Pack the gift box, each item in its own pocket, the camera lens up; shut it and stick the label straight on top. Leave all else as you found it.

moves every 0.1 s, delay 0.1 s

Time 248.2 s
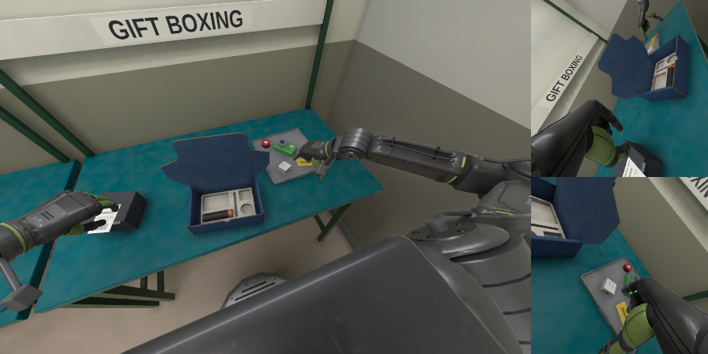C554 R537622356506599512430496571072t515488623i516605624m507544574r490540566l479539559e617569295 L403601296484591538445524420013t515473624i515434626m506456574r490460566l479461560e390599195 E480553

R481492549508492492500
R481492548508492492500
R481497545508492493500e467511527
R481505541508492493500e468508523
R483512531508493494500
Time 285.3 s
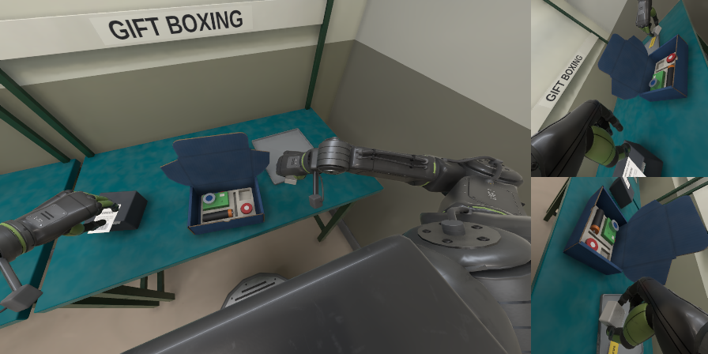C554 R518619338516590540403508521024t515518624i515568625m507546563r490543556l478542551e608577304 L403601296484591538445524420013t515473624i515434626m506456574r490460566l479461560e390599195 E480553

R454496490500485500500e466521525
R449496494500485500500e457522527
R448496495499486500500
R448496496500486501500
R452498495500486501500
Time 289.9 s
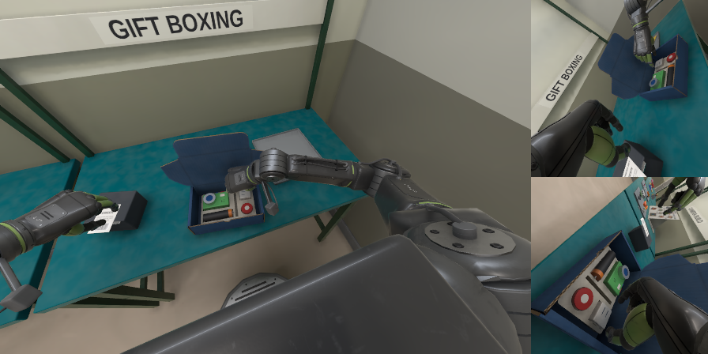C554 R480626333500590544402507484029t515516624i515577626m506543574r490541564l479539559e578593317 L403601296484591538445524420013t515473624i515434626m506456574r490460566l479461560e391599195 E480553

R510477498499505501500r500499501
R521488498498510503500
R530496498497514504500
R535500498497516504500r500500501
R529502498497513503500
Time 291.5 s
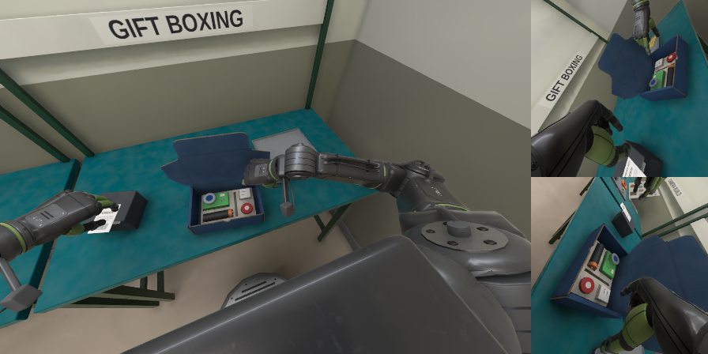C554 R496619332505592538400501510063t515493624i515600625m506543574r490540566l479539559e592589312 L403601296484591538445524420013t515473624i515434626m506456574r490460566l479461560e390599195 E480553

hold
hold
R508501501499503501500t500515501i500489502
R518504502499507502500t500516501
R528508503498512502500t500514498i500487500
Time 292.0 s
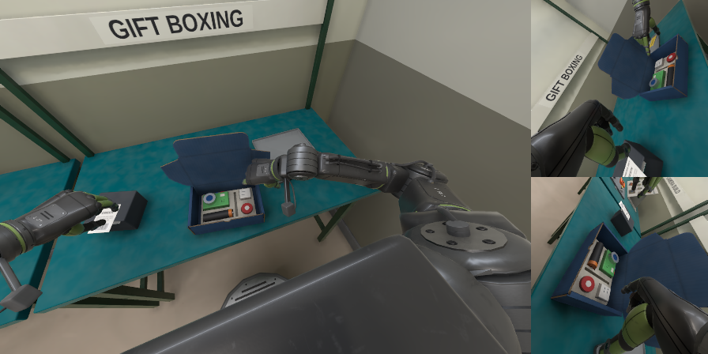C554 R499620333505593537401500515055t515500625i515597626m506543574r490540566l479539559e596588310 L403601296484591538445524420013t515473624i515434626m506456574r490460566l479461560e391599195 E480553

R535510504497515503500t500509493i500489493
R537510505497516504500t500510486i499489488
R536510506497516504500t501510491i500490493
R532511509497516504500t500512498i501488497m500500498r500500498l500500499
R529510513497517504500t500500497i501498494m500500501r499500500l501500500
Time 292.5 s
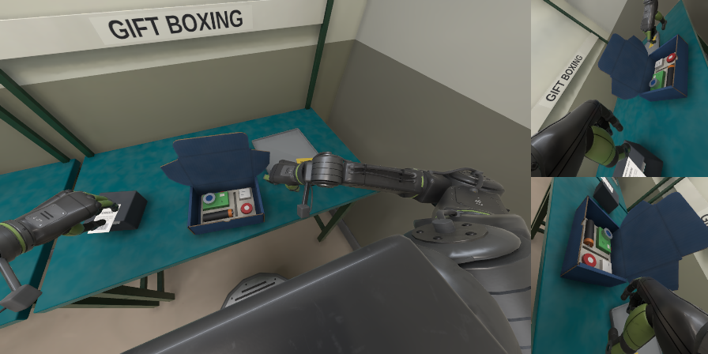C554 R516625335508595530408495540033t516514613i515581616m506543574r490540566l479539559e608582301 L403601296484591538445524420013t515473624i515434626m506456574r490460566l479461560e390599195 E480553

R524510517497517504500t500505495i501496498m500501500r500500499
R519509521497516504500t501511493i501491498m500500498r500500497l500501498
R514509525496516503500t499499500i499501500m500501500r500500501l500500501
R509508529496517503500t500502501i500496497m500500499r500500499l500500499
R504507533497517504500t500490500i499508496m500500502r500500502l500500501e488512509
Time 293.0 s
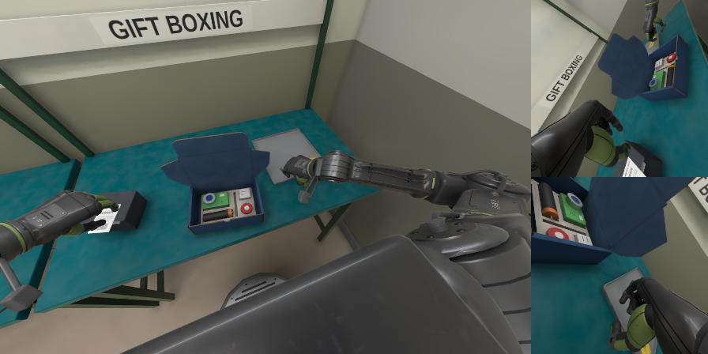C554 R527631346509598520426493567022t515521610i516573613m506544573r490540565l479539559e613579296 L403601296484591538445524420013t515473624i515434626m506456574r490460566l479461560e390599195 E480553

R501507536498516504500l500500501
R501507537497516504500
R503506536497516504500
R507505535497517504500
R512504532497517503500
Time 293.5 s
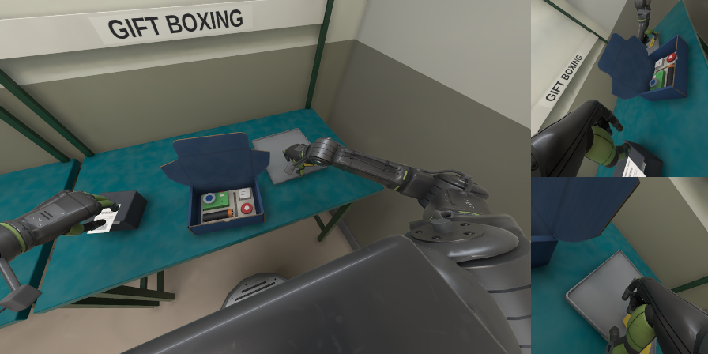C554 R528635366506599511451493587032t516514609i515579609m506544574r490540566l479539560e605586302 L403601296484591538445524420013t515473624i515434626m506456574r490460566l479461560e390599195 E480553

R518503530498516503500
R523502528498516504500
R527501526497516504500
R528501524497516504500
R524501520498513503500
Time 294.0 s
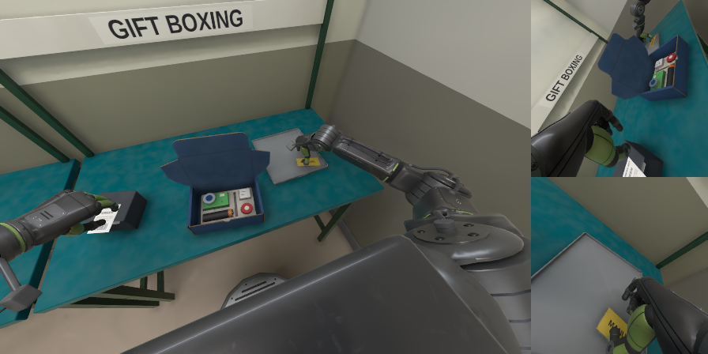C554 R541638383501600503483497599033t516514609i515579609m506544574r490540566l479539560e601589305 L403601296484591538445524420013t515473624i515434626m506456574r490460566l479461560e390599195 E480553

R517500513499509502500
R508499506
hold
hold
hold
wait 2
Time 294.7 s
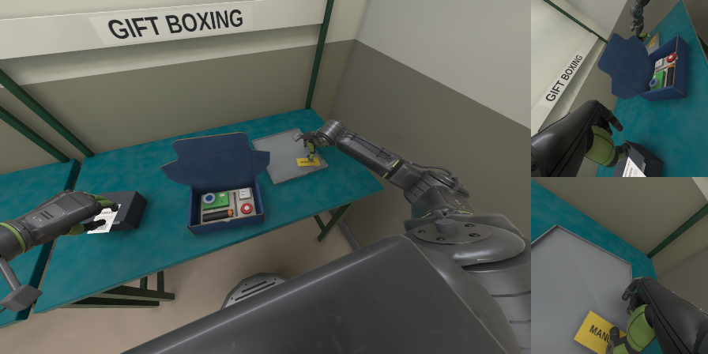C554 R545638387499600502491498600033t516514609i515579609m506544574r490540566l479539560e600589305 L403601296484591538445524420013t515473624i515434626m506456574r490460566l479461560e390599195 E480553

hold
R500499498
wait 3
R501501499
R501504499
R501508499500501500500
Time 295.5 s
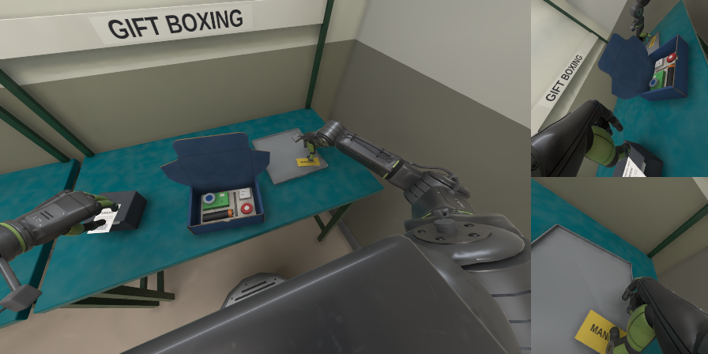C554 R545639387499600502491498600033t516514609i515579609m506544574r490540566l479539560e600589305 L403601296484591538445524420013t515473624i515434626m506456574r490460566l479461560e390599195 E480553

R501510498
R502508498
R501506499
R500503499
R500502499
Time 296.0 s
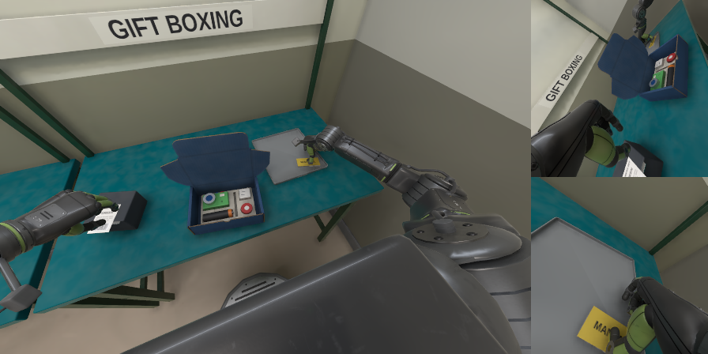C554 R545643386499600502492498600033t516514608i515579609m506544574r490540566l479539560e600590304 L403601296484591538445524420013t515473624i515434626m506456574r490460566l479461560e390599195 E480553

R499502502
R498502505t500500501
R496502509
R495502512
R494502514
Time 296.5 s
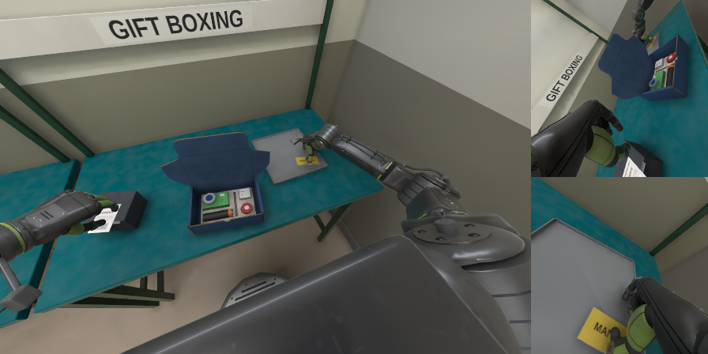C554 R544643390499600501492499600033t515514608i515579609m506544574r490540566l479539560e597591307 L403601296484591538445524420013t515473624i515434626m506456574r490460566l479461560e390599195 E480553

R494502513
R496502510t501500501
R497502508
R499499504
R500496501
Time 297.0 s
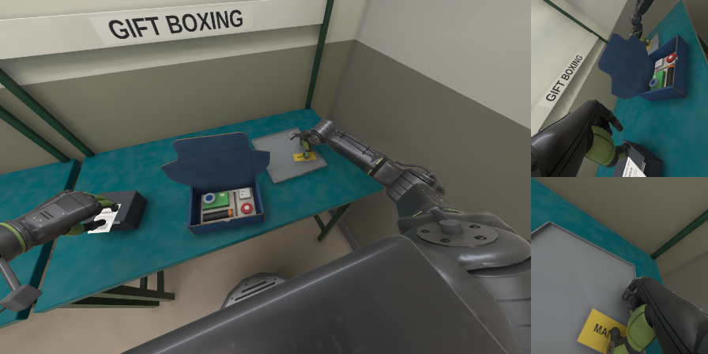C554 R542643395499600501492499600033t515514609i515579609m506544574r490540566l479539560e592592310 L403601296484591538445524420013t515473624i515434626m506456574r490460566l479461560e390599195 E480553

R502492498
R504488495
R509489489e514491495
R513491485
R515493483t500500499
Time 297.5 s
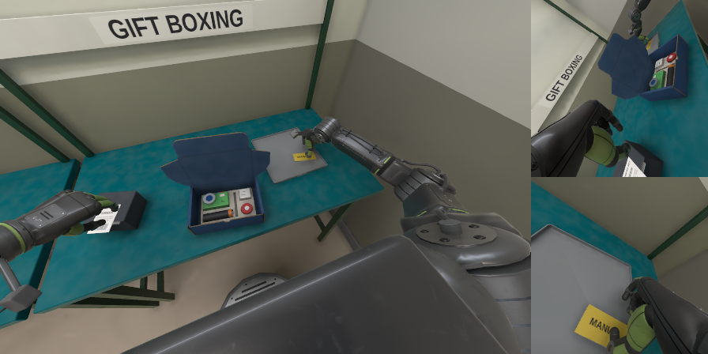C554 R546639391499600502492498600033t516514609i515579609m506544574r490540566l479539560e598589307 L403601296484591538445524420013t515473624i515434626m506456574r490460566l479461560e390599195 E480553

R515494483
R512495486
R508496490
R504497495
hold
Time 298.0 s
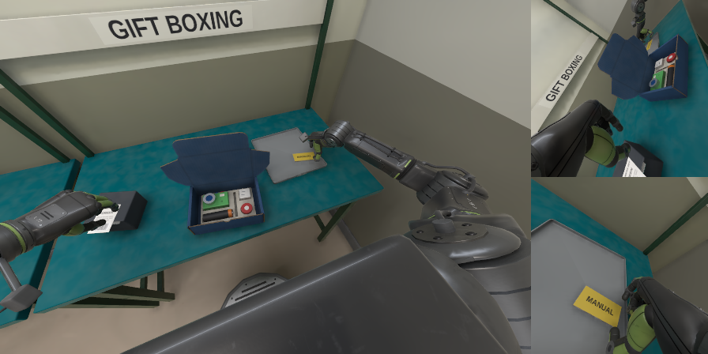C554 R551637385499600502492498600033t516514608i515579609m506544574r490540566l479539560e605585303 L403601296484591538445524420013t515473624i515434626m506456574r490460566l479461560e390599195 E480553

hold
R501503500500499499500
R501507500500498499500
R501511500500497500500
R502514500500496500500
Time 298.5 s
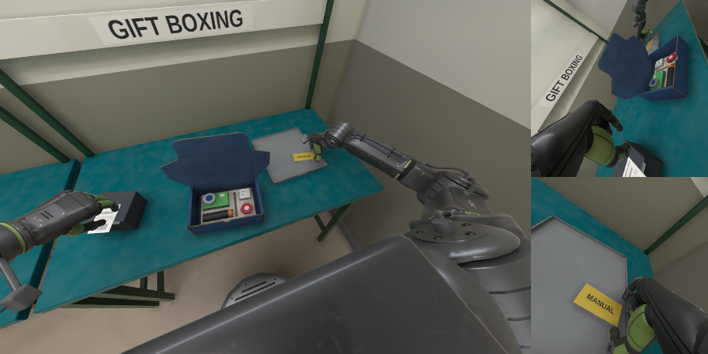C554 R551639385500600502490498599033t516514608i515579609m506544574r490540566l479539560e605586302 L403601296484591538445524420013t515473624i515434626m506456574r490460566l479461560e390599195 E480553

R502513500
R501510499500498500500
R500506499
R500503499
hold
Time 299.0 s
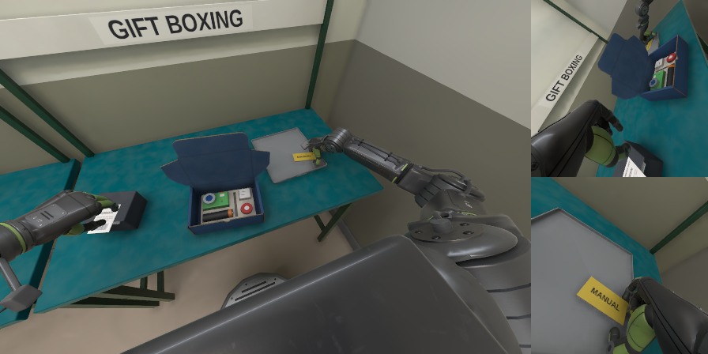C554 R552645385500600501486499599033t515514608i515580609m506544574r490540566l479539560e604587302 L403601296484591538445524420013t515473624i515434626m506456574r490460566l479461560e390599195 E480553

Rt501505498i501495498
Rt501506498
hold
Rt501505500i501495500
Rt500501500i500498500
